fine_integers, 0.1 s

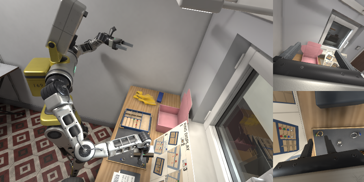R 490 -407 55, 12 -3 -99, -97 23 -13, 37. L 448 148 531, 85 -52 -7, -51 -85 13, 110. Base. Camera 253 -822 903, 24 77 -60, 97 -21 12
48983,-40673,5529,-19021,23976,-1546,3709,44836,14847,53051,19686,-4158,17666,11000,0,0,0

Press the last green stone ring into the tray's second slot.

48988,-40615,3687,-19049,23978,-1546,3709,44838,14841,53012,19688,-4159,17666,11000,-23,-5,3
